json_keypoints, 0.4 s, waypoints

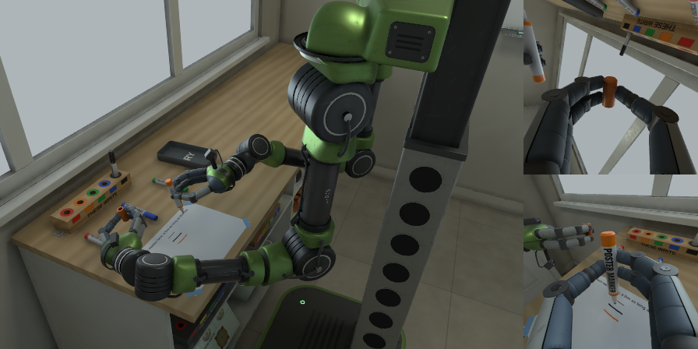R 446 192 913, 78 57 -26, 59 -80 0, 9, tips 0 -13 144, 12 13 146, -12 13 146. L 520 314 899, 59 -81 0, 78 57 -26, 9, tips 0 12 143, 12 -15 146, -12 -14 146. Base. Camera -69 916 1583, 30 -76 -57, -92 -39 4
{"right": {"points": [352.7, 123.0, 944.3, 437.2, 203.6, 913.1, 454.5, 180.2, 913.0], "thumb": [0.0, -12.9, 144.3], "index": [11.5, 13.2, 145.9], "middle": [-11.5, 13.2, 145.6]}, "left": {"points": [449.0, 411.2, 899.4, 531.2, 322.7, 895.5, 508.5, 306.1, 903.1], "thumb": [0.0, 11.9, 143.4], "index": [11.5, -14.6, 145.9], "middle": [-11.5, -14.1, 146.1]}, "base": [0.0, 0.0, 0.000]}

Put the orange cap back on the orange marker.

{"right": {"points": [387.0, 171.9, 1030.4, 474.4, 249.0, 1000.2, 486.3, 232.9, 1000.1], "thumb": [0.0, 24.8, 119.7], "index": [11.5, -24.1, 121.3], "middle": [-11.5, -22.8, 122.3]}, "left": {"points": [449.3, 411.3, 899.0, 528.0, 320.2, 896.3, 512.4, 308.8, 901.6], "thumb": [0.0, -25.2, 117.3], "index": [11.5, 21.3, 123.9], "middle": [-11.5, 21.7, 123.2]}}
